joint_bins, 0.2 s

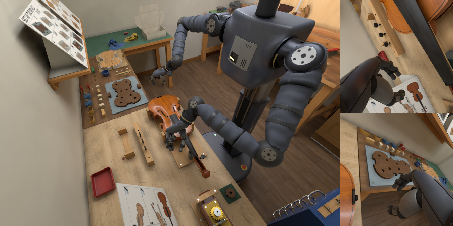R joints 6 78 -46 132 5 -80 106, 388 -395 943, 13 -11 -99, 77 -62 17, 41, tips 15 19 125, 24 75 126, 7 75 125, -10 40 66, -22 39 60. L joints 45 28 -72 111 8 -92 -8, 520 127 966, 43 68 -59, -56 71 42, 34, tips 15 -22 124, 24 -71 125, 6 -71 125, -10 -40 66, -21 -39 60. Torso joints 808. Base. Camera 679 466 1610, -27 -63 -73, -89 44 -6

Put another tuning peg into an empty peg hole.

128 128 128 128 128 128 128 109 128 128 128 128 128 128 128 128 128 128 128 128 128 128 128 126 106 149 97 134 137 167 90 128 128 128 128 128 128 128 128 128 128 128 128 128 128 128 128 128 128 128
